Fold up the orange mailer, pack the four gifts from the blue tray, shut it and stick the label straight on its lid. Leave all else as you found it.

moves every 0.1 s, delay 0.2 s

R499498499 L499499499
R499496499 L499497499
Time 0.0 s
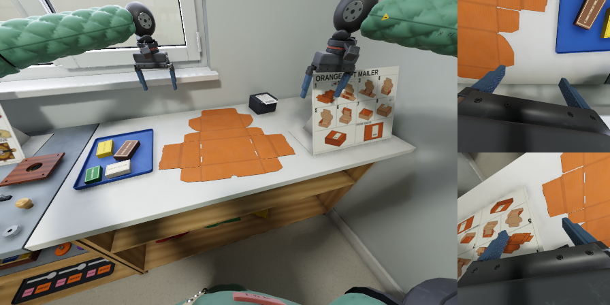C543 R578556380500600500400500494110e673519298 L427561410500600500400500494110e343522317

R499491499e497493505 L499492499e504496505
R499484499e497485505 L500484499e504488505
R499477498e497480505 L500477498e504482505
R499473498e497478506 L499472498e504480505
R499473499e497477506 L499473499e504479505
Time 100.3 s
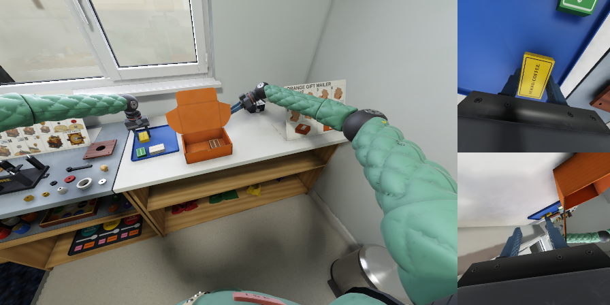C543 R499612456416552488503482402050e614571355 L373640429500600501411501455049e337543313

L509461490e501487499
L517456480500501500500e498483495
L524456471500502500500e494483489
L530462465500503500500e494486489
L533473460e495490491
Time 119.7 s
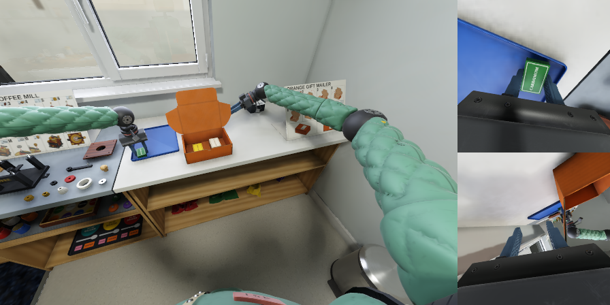C543 R499612457416552488503482402050e614571356 L383640396500600500413500451041e323538293

L522457490500502500500e505484504
L534456486500503500500
L540462484500503500500
L546474481500504500500
L550483482500504500500e515489521
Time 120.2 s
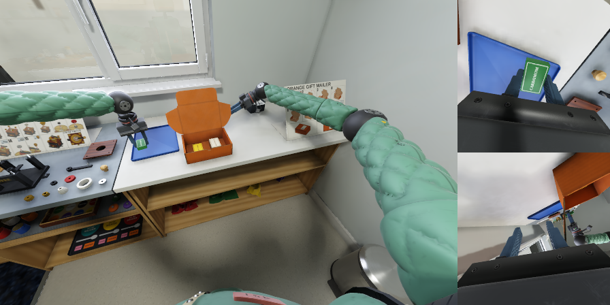C543 R500612457416552488503482402050e614571356 L393621392500600501412500453041e322532291

L553492488499504500500e522489531
L557495496499504500500e528491539
L559498504500504500500e533495544
L558499509500504500500e537496546
L555501514500504500500e540497546
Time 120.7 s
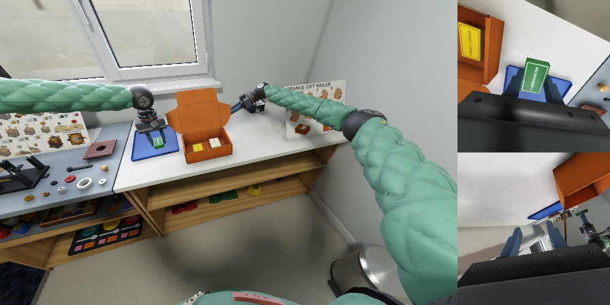C543 R499612457416552488503482402050e614572356 L420615387500600500408500460041e329526300

L555502518500504500500e543501547
L552505522500503499500e544504545
L549507524500503499500
L540506522501503500500
L528504515501502500500
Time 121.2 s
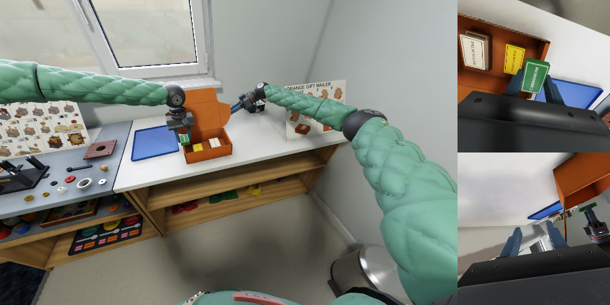C543 R499612456416552488503482402050e613571356 L447618396500600500406500466041e348523321

L515500508
hold
hold
hold
hold
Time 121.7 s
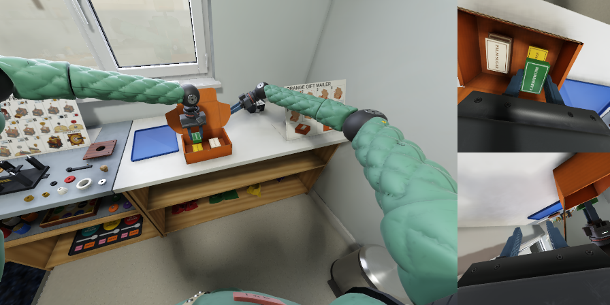C543 R499612456416552488503482402050e613571355 L457619402500600500405500468041e359525331

hold
L499499499
L498499499
hold
hold
hold
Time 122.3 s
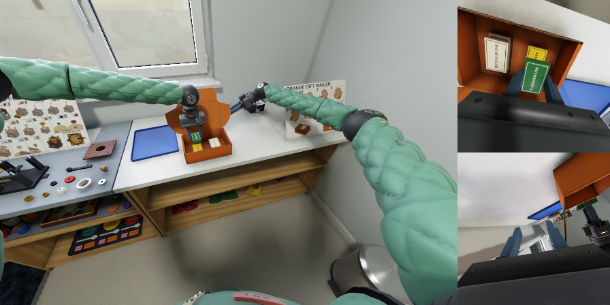C543 R499612456416552488503482402050e613571355 L457619402500600500405500468041e359525331

L500508499500501500500
L500518499e508513509
L499530499e508518510
L499534500e509521511
L499529499e508520510
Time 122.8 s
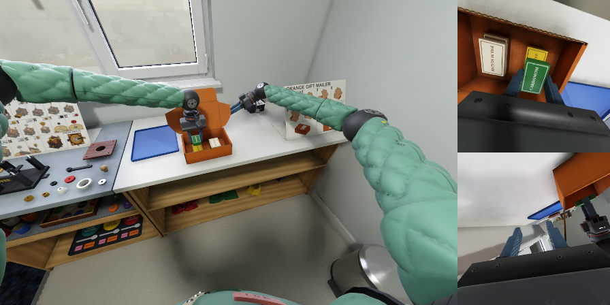C543 R499612456416552488503482402050e613571355 L457625402500600500405500469041e359527332

L500518498500500500515
L500506499
hold
hold
hold
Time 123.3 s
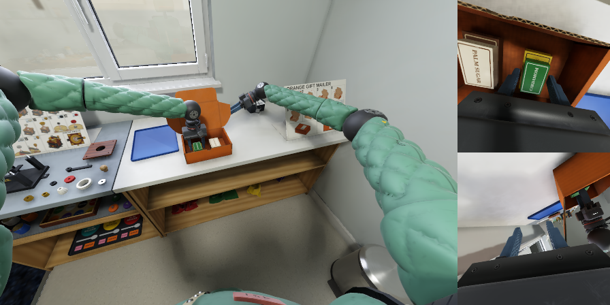C543 R499612456416552488503482402050e613571355 L456636402500600500405500469056e360532334

hold
R500499500499500500500 L500487499
R500500500497500500500 L500474498501502500500
R499501501495500500500 L496462496503510499500e494488493
R499502501494500500500 L491459494504519498507e485488486
L486466492506529496500e479495482
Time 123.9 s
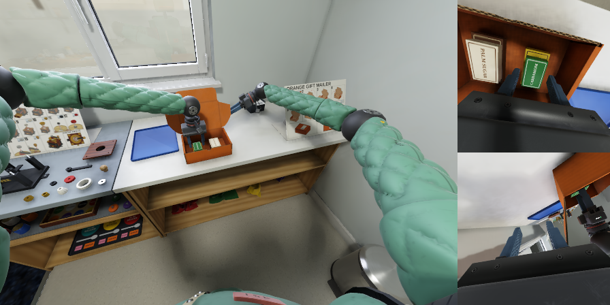C543 R499612457416552486503479402050e612571355 L456629401500600501404500471056e360530332

L484479490508536496512
R500498500 L483489489509540495500
L483492490509541495506e473515478
L485495492509540495500
L487498493509541496506
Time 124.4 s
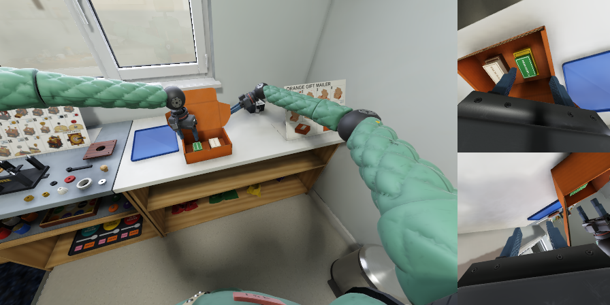C543 R499613458416551484503475403050e610572357 L449617398511599511405507530074e346528321

L488502494509541496500e482522485
L490504496509540496504e486520488
L492510497508536496500e489523492
L493515497507530496500e494524497
L496516498504518498500e498518501
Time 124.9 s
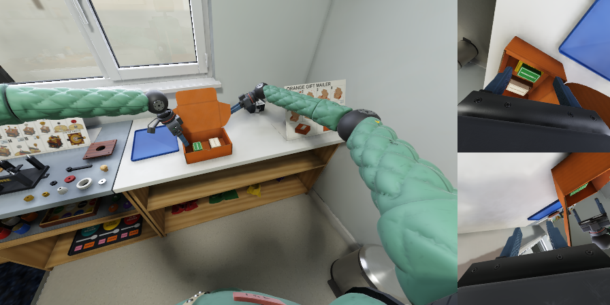C543 R499613458416551484503475403050e610572357 L443618395528595513449503586084e334535309

L499514498e504510506
L502507499e505505507
hold
hold
hold
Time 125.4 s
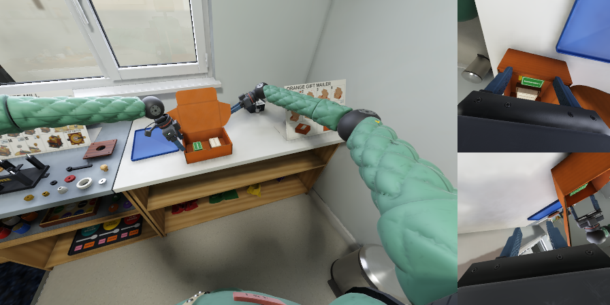C543 R499613458416551484503475403050e610572357 L441623395533594511469500595084e331541307

R498499489494499500500
R497498478490497500506e491514502
R500494472495495500500e501515497
R505490473504494500510e511507494
R505489477509494501500e512503494
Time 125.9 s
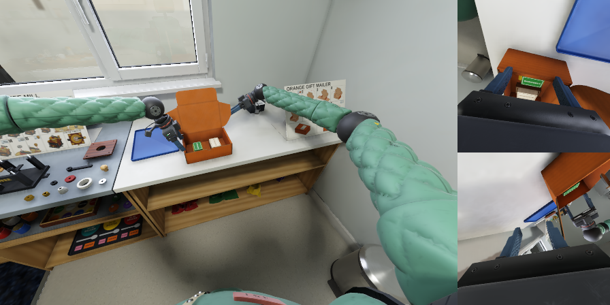C543 R498613453416550477506467406050e610574357 L441623395533594511469500595084e331541307

R501491480510493502504e506502497
R499493482510493502500
R497493483509492501506
R488494480504490501500
R478496478500488500500
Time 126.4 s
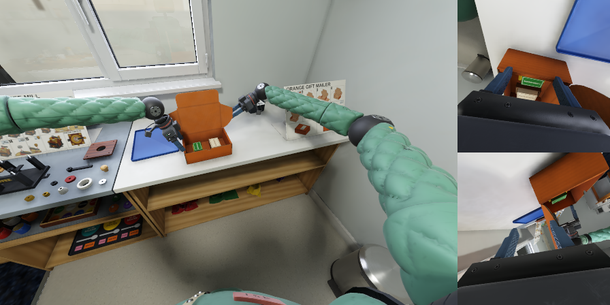C543 R499609442418552476517483403070e619575353 L441623395533594511469500595084e331541307

R472498480499491500500e475503511
R471498484501496501478e480503509
R474497483e488503505
R479498481501500500460
R483498488500500500460
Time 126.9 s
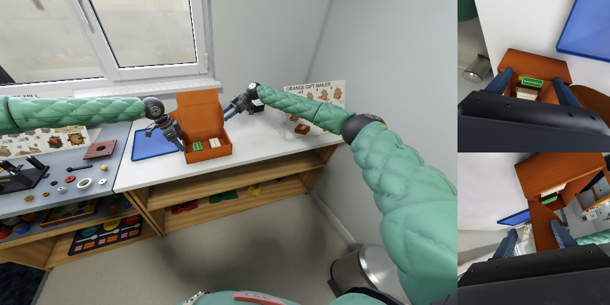C543 R488608433422552466531486406070e614575355 L441623395533594511469500595084e331541307

R487499499500500500460
R490500504500501500473
R492500504
R494501501
L502505499500500500500
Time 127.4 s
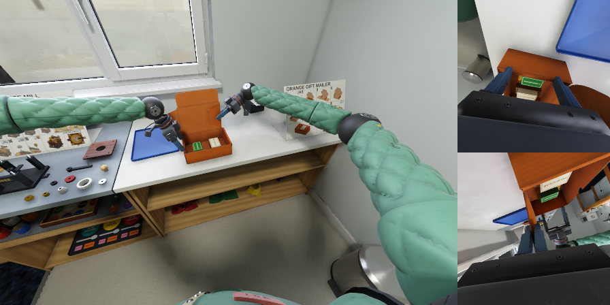C543 R481607431422553466531486406006e611575356 L441623395533594511469500595084e331541307

hold
hold
L497494498500499498491
L490484496501497494479
L476472494503495490500
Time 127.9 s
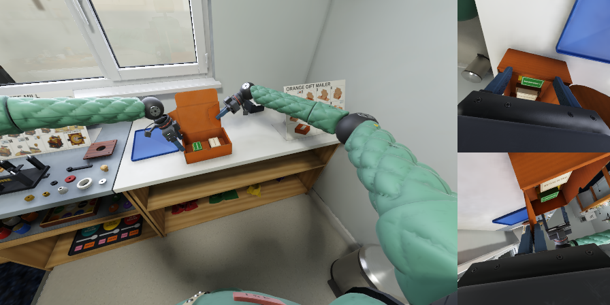C543 R481607432422552465532486406005e609575357 L440623395534594511469500595084e330541307

L463465492504494487485
L455466493504493485500e470510450
L453471499504493485500e475511454
L460474515504493485500e487512474
R502500501 L467477532504492484500e495512490
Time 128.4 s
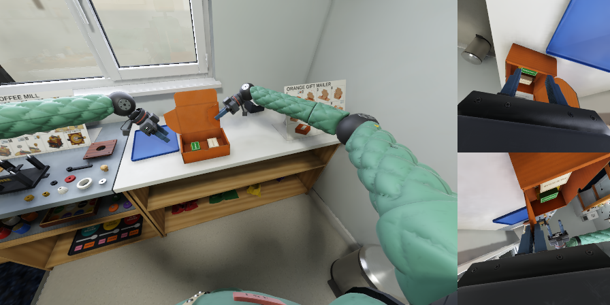C543 R480608431421552467530486406005e611576357 L424610392551584520459503591050e318545286

L481484546504492484500
L491491552504492485500
R501499500501500500500 L499498556504493485500e515520534
R501499499 L504503555504493485500e518523536
L506504544503494488500e517522532
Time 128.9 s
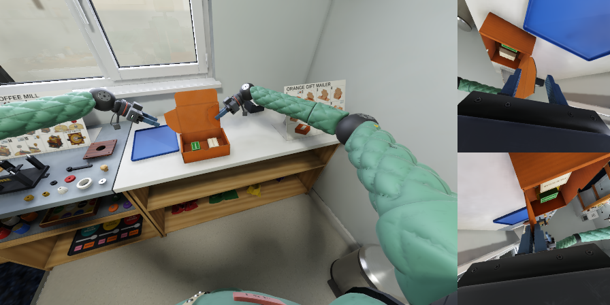C543 R480608431421552467530485406005e610576357 L412601413568565533449509586050e315550281

L505503531503495491500e514518525
L503501516
L502498505
hold
hold
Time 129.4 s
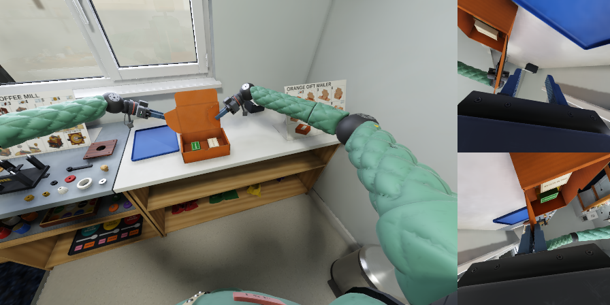C543 R480608431421552467531486406005e611576356 L413604430575552541445514582050e321558291

hold
hold
L502498499
L503498499
L503498499
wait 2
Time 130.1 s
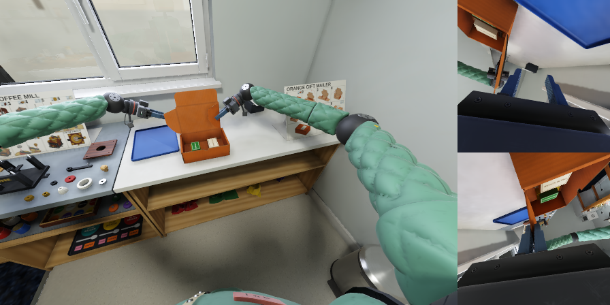C543 R480608431421552467531486406005e611576356 L413604430575552541445514582050e321558292

L509496493500503500500
L515494487500507500506
L515494481500507500500
L512495478500507500514
L513495479500509500500
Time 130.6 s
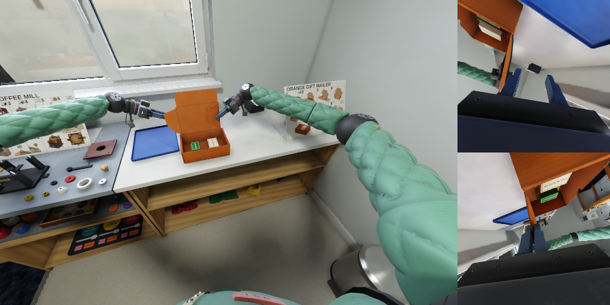C543 R480608431421552467531486406005e611576357 L416603428576552538448514585050e321558292

L519495482500512500506e507504512
L527496487500514500500e513504522
L534496492500514500500e518507529
L536497499499510500500e519506530
L533498503499504500478e518505527
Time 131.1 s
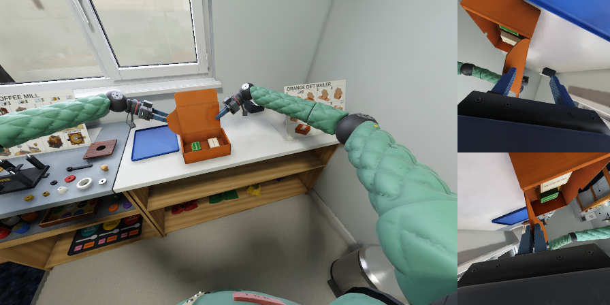C543 R480608431422552465532486406005e610576357 L424601419582552524464514592069e322559293

L531497500e515503522
L529496497500499500460e512502517
L521498500501499500475e512503517
L513499506501500500470
L508499509
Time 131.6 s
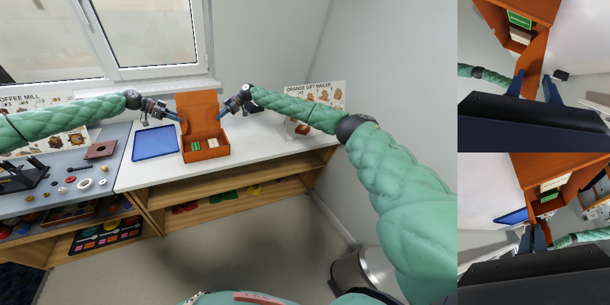C543 R480609431421552467531486406005e610576356 L440601418584552516473515595030e327560302

L507500507
L506500505
hold
hold
hold
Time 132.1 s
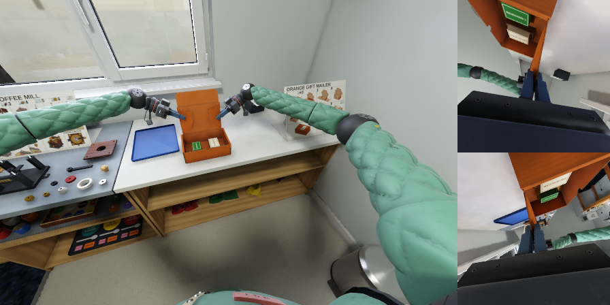C543 R481608432422552467531486406005e611576356 L442601421584552515474514595006e329560305

R496499496500500500519
hold
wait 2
L503499500500499500500
hold
R504497494501501500524
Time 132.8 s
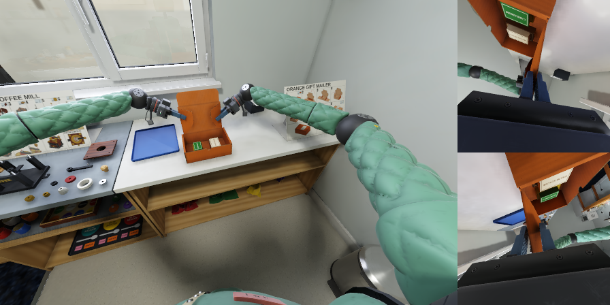C543 R480609431422552466531486406024e610576356 L443601422584552516473514595006e330560305

R509496486501503500500
R519496485500503500517
R528496492e516503492
R536497501e514501493
R541498507e513501493
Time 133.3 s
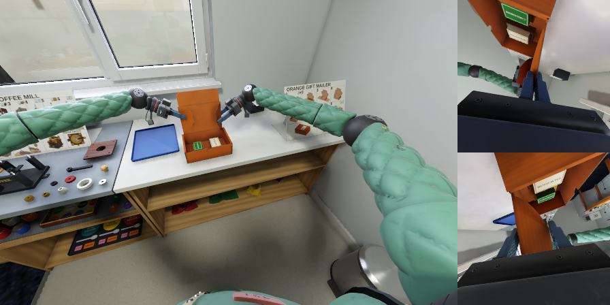C543 R484608427421553469528486405062e617576354 L444601422584552516473514595005e330560306

R536492518500500498495e500495501
R521480532501499493500e477483514
R504469540502498489492e456470526
R495466539502497487500e446466528
R486463531502497487500e443466525
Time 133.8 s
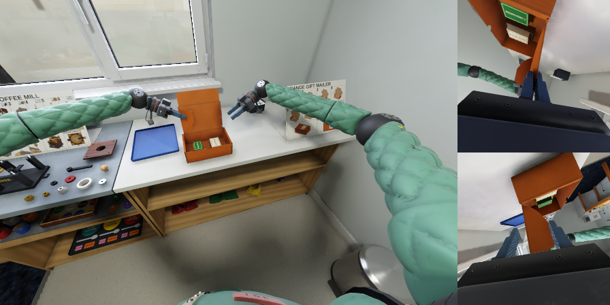C543 R499604435423556469527485405058e621571352 L443601422584552516473515595006e329561306

R474461519502497487500e441463523
R465463507502498487500
R461463502502498487500
R457468498502498488500
R454478494502498488500e438476511
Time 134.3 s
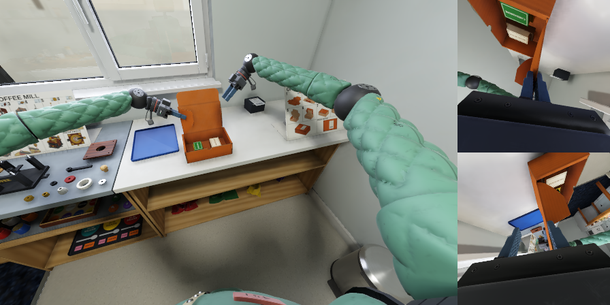C543 R491587448439572468528482406054e599552362 L443601422584552516473515595005e330560305

R450487489502498488500e436479509
R450492486502498488500e437484506
R449497484502498488500e435490504
R451498485502498489500e433491502
R455499485501498490500
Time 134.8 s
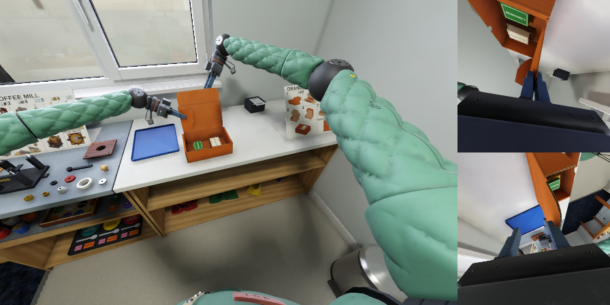C543 R466577445458585468528478406054e573537366 L444600422584552516473514595005e330560305

R466498488501499492500
R481499492501499495500
R493499495
hold
R502498499
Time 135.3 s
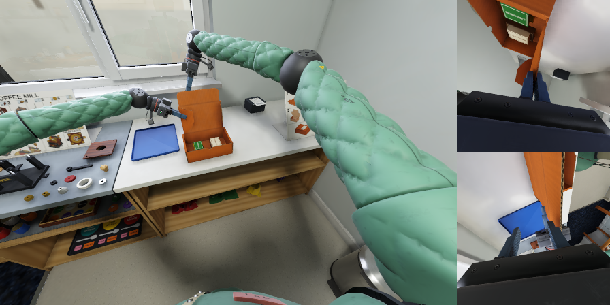C543 R446577439473591468527476407054e552532366 L444601422584552516473514595005e331560306

hold
R502497495500499500500 L501500499
R506496490498498499500 L501502498
R509497484496498499500 L501503498
R509500478493499498500e497507501
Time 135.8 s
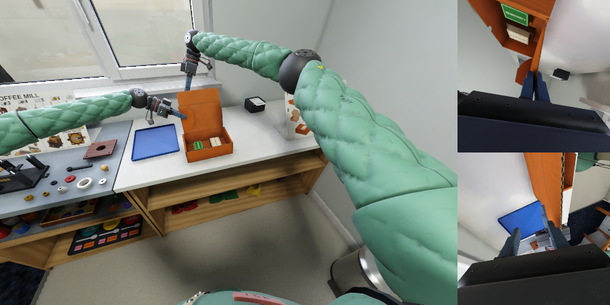C543 R446576439473591468527476407054e552532366 L444601422584552516473514595005e331560306

R510506475491499497500e498510501
R509513474490499497500e498516502
R509520476489500497500e496520503
R507526480489500497500
R506527485488499496500
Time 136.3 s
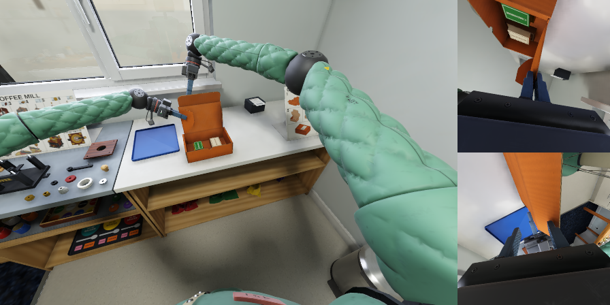C543 R449578429477588457528464411054e557534367 L444601422584551516473514595005e330561306

R504523489487499496500
R503518493491500497492
R502513495500500500500
R502508497505500502500
hold
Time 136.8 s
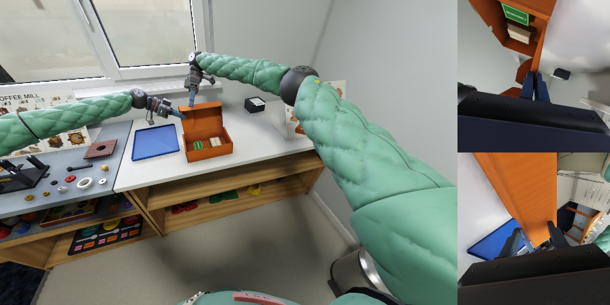C543 R452589423483578440525444421054e554543368 L444601422585551516473514595005e330561306

hold
R500500499501500500500
hold
hold
hold
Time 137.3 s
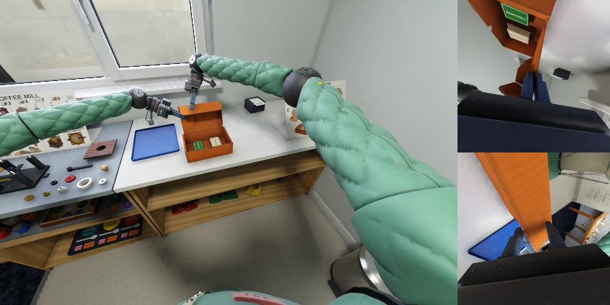C543 R452591422482580443526448419047e557544368 L444601422584551517473514595005e330561306

L501503499500500502518
hold
hold
hold
L502496494500498501524
L503495484500497500500e496495495
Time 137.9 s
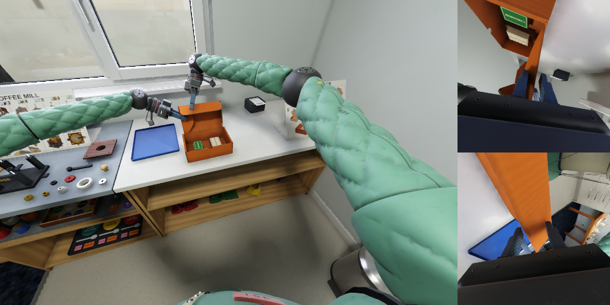C543 R452591422482580443526448419047e557544368 L444602422584552516473514595024e330561306

L497496478500497500517e492497489
L485499477500498500500e489502484
L472500480e486506478
L462501483e486507477
R503500496505500501500 L467509496502506502477
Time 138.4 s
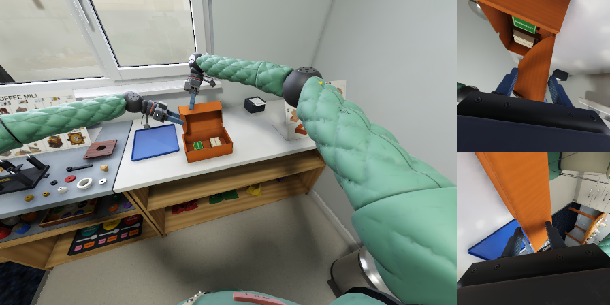C543 R452591422482580443526448419047e557543368 L440601414583552520469514594062e326558299

R507502488512498501500e517493499 L483526516505516506500
R510502484518497501500e528486498 L499538532507523510460
R511503482519498502500e529486498 L505543536507525511474
R509504481519498502500e529488496 L513543527506520509478
R507506480519498501500e526489495 L527542513504512505500
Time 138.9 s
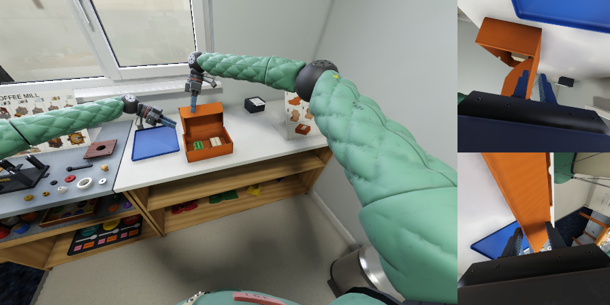C543 R454592417483589457529463412047e567539367 L430613420581559505490505599017e328563301

R506507481519499501500e521490496 L536537501502505502500
R505508480519499501500e520489495 L539533495
R506508482519500501500 L529522495
R506510483519500501500 L515510497
R506510484518500501500
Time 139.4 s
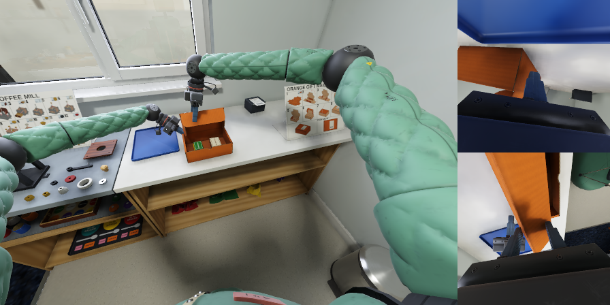C543 R457596408481598489531495405047e582530364 L443633424577563494507501600000e341571317

R506512485518500501500 L501498499
R506513486519501501500e507490496
R505513487518501501500
R505514487518501501500
R505516488518502502500
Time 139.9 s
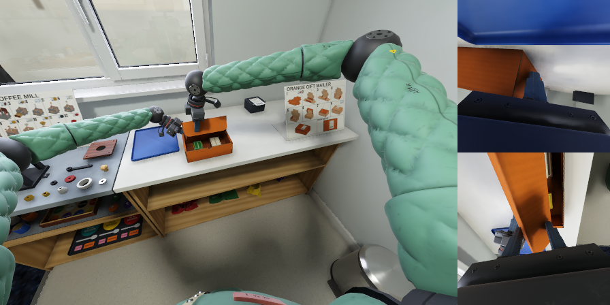C543 R459602400479595523530528409047e591522361 L445635424577563495506501600000e342573318

R504517489518502502500
R504517491518502501500e492507504
R503517492518503501500e489511506
R502517493518503502500e489517507
R502516493511502501500e490516506
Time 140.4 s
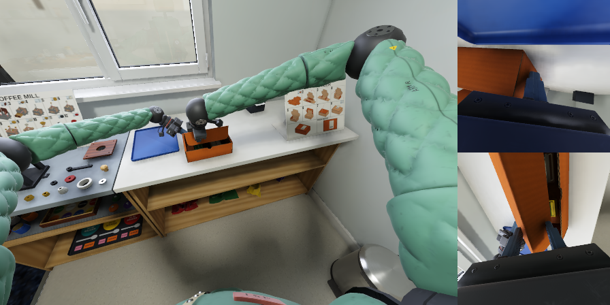C543 R461611395479582553526557422047e591520360 L445635424577563495506501600000e342573318

R502511493497501498500
R502505494486500495500 L496494500
R502504494481500494500 L486487502
R503504495481500494507 L475477502500500501500e497492498
R503505494481500494500 L465468500500499502500e491484493
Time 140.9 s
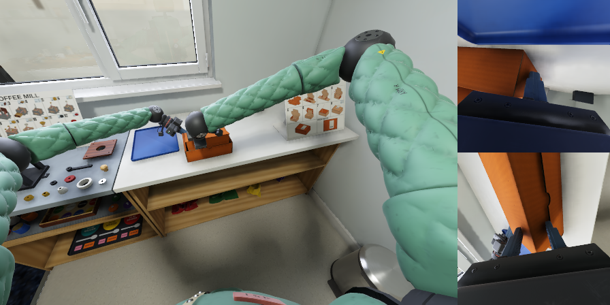C543 R462617392483583554526556422047e588522361 L444633424577564495506501600000e342572318

R503505494481500494500 L463464495500495505512e486479488
R502505494481500494500 L468468487499491509500e482476482
R501503496482500494500 L475471481499488512523e481472479
R502505496481500494500e490513505 L480475477498486513500e482472478
R502505496483500495500e487517506 L483478477498485513511e484473481
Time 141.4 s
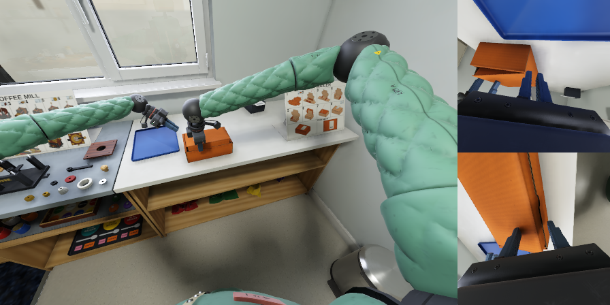C543 R463621390493597523530524408054e586522362 L427619421571570501497502600021e334562310

R501508498487500496500 L484479478498486513500
R501509499492500497500 L485481480499488512506
R501504499 L488484484499490510500
R503495500499500501500 L493491489499494506500
R507483501 L498495495499497503500
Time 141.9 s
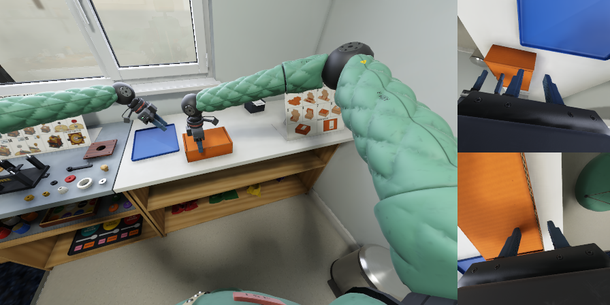C543 R463624389500600500531500405054e581528364 L418609411552584514472501596040e324547296

R514471506501500502494 L507496497499499503504
R521459512502500503500e521487493 L517491498499500504500
R529461521506501503487e526483490 L531486496498501507507e518486526
R536473531512503501500e525484490 L543482495497501510500e526479535
R541487537516504499494e522489491 L551479494496500512508e533475541
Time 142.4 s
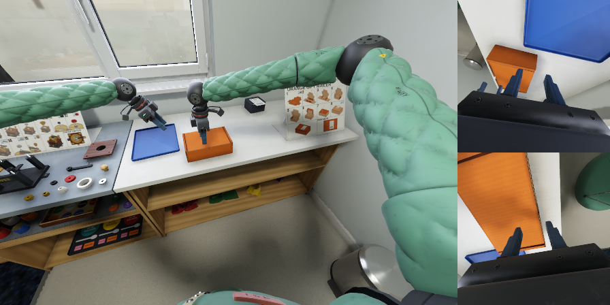C543 R470611393497600502531503405041e589524362 L421606409545588515468500595051e324543296

R542491541518504498500e520492491 L553478494496500513500e537472543
R542493542519504498491e519494492 L550479494496500513505e540475541
R540493541519504498500e517496493 L543481495496500511500e538478536
R538493542518504498500e515499494 L531486496497500508500e531485528
R537496544517504498500e513504496 L515492497e518494516
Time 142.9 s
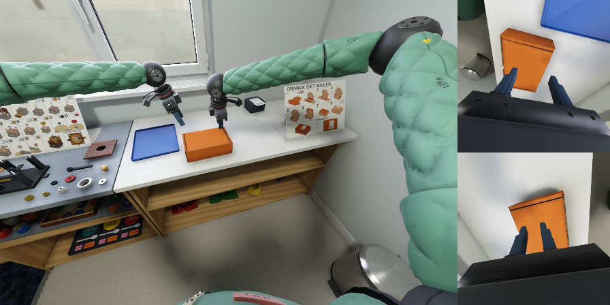C543 R490606413499595530525530408026e603516355 L445596406525596508468500595064e338529313

R534499546517503499500e509509499
R532500549516503499500e507512501
R530501549515503500500e505515503
R531502550515503500500e503518504
R532502550516503500500e502520505
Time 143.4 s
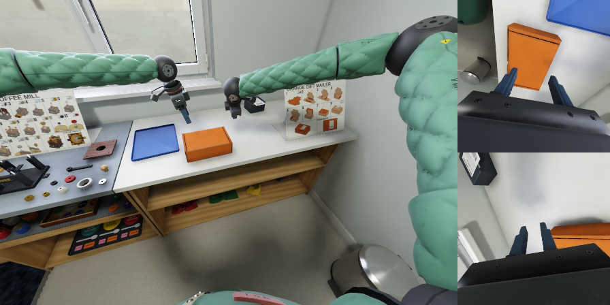C543 R507605437504582557521555419026e611516352 L451593406520598507468500595064e345524319

R532503550516503500500e501520505
R530502549515503500500
R530502549515503500500
R530502549515502500500
R532503550516503500500e493528509
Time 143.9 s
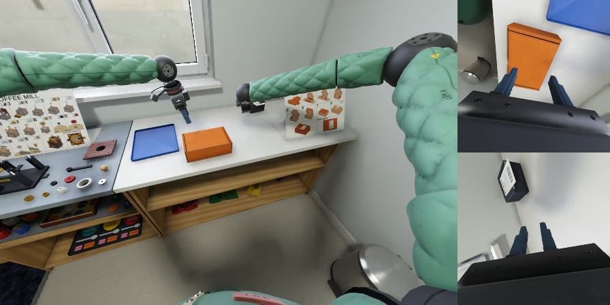C543 R522607464507565576517574435026e614523352 L451593406520598507468500595064e345524319

R535504546516503500500
R540507539516503500500
R546509533515503500500
R549512527515503500500e507537501
R539510518512502500500e503530502
